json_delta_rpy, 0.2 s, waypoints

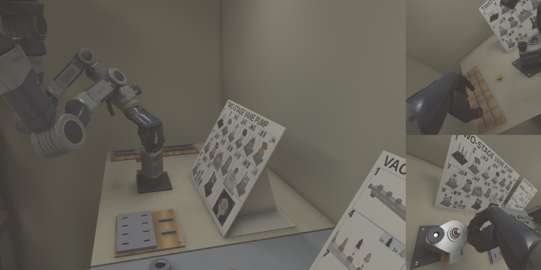R 437 48 989, 0 0 -100, 84 -54 0, 10, tips 13 34 123, 24 58 124, 5 61 124, -10 41 57, -22 41 52. L 343 346 1053, 1 0 -100, -100 -1 -1, 28, tips 15 -17 124, 15 -76 125, 7 -43 74, -10 -40 66, -21 -39 60. Base. Camera 379 -959 1308, 21 94 -27, 97 -22 -2

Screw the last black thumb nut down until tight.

{"right": {"position": {"x": -1.9, "y": 0.4, "z": 0.0}, "rotation": {"roll": 0.0, "pitch": 0.0, "yaw": -4.0}, "grip": 0.00, "thumb": {"thumb_x": 8.5, "thumb_y": 30.0, "thumb_z": -13.9}, "index": {"index_x": -3.0, "index_y": -12.6, "index_z": -5.3}, "middle": {"middle_x": 0.7, "middle_y": -12.9, "middle_z": -5.2}, "ring": {"ring_x": -0.4, "ring_y": 0.3, "ring_z": -0.3}, "little": {"little_x": 0.0, "little_y": 1.0, "little_z": -1.0}}, "left": {"position": {"x": -1.2, "y": -0.6, "z": 0.7}, "rotation": {"roll": 0.2, "pitch": 0.0, "yaw": 0.1}, "thumb": {"thumb_x": 0.0, "thumb_y": 0.1, "thumb_z": 0.0}, "index": {"index_x": 0.3, "index_y": -0.1, "index_z": 0.0}, "middle": {"middle_x": 0.0, "middle_y": -0.8, "middle_z": -1.5}, "ring": {"ring_x": -0.1, "ring_y": -0.1, "ring_z": -0.5}, "little": {"little_x": 0.4, "little_y": 0.1, "little_z": 0.0}}, "base": {"forward": 0.1, "left": -0.4, "turn_left": 0.0}}
